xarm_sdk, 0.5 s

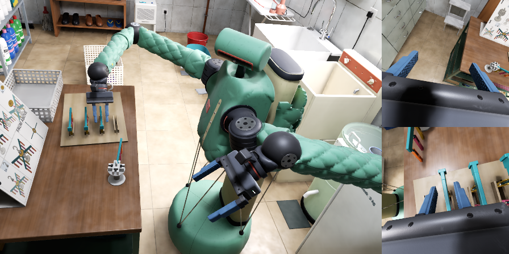R 636 -8 922, -5 64 -77, 100 7 0, 36. L 361 643 1193, 78 7 -62, 11 -99 2, 110. Base. Camera 560 1081 1770, -23 -75 -62, -97 19 13
right.set_servo_cartesian([635.8, -8.2, 921.7, -179.8, -39.8, 93.9])
right.set_gripper_position(276)
left.set_servo_cartesian([360.9, 642.8, 1192.9, 178.4, -51.8, 7.4])
left.set_gripper_position(850)
base.move(0.0, 0.0, 0.0)

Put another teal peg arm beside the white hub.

right.set_servo_cartesian([635.9, -8.5, 921.5, -179.8, -39.8, 93.9])
right.set_gripper_position(0)
left.set_servo_cartesian([361.0, 642.9, 1192.7, 178.4, -51.8, 7.4])
